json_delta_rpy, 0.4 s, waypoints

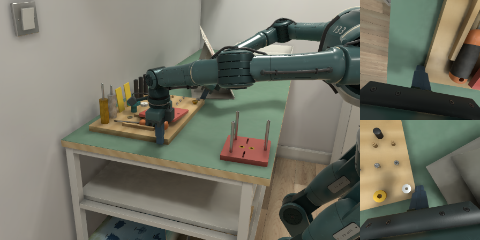R 585 -260 822, 42 -22 -88, -1 -97 24, 0. L 599 178 819, 0 -5 -100, 1 -100 5, 0. Base. Camera 203 1104 1310, 31 -87 -39, -94 -34 1

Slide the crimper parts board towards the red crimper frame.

{"right": {"position": {"x": -45.5, "y": 10.3, "z": 1.1}, "rotation": {"roll": 1.2, "pitch": 0.1, "yaw": 0.8}}, "left": {"position": {"x": -47.1, "y": -11.7, "z": 0.0}, "rotation": {"roll": -1.5, "pitch": 0.2, "yaw": -0.5}}, "base": {"forward": 0.1, "left": 0.0, "turn_left": 0.0}}
